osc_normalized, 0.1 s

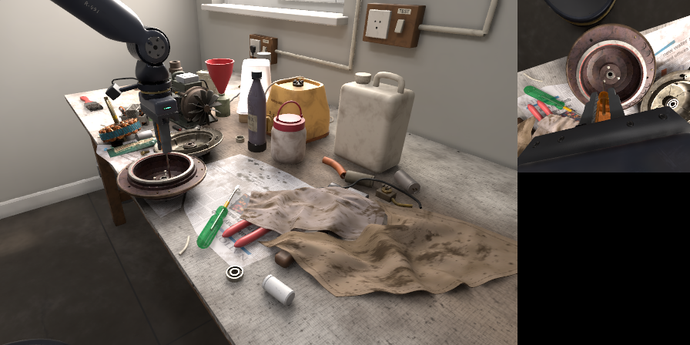R 581 10 129, 0 -1 -100, 0 100 -1, 19. Base. Camera 348 -702 461, 50 71 -49, 82 -58 0

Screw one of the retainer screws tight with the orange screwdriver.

[0.000, 0.000, 0.000, 0.002, 0.001, -0.362, 1.00, 0.000, 0.000, 0.000]
